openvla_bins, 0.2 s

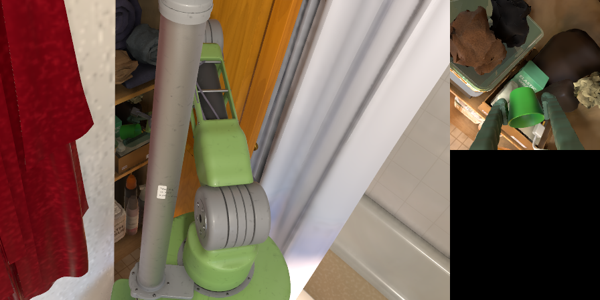R -344 -70 1634, -56 9 82, 14 -97 20, 66. Camera 1930, 18 -69 -70

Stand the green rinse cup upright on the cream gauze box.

128 128 126 173 121 67 112
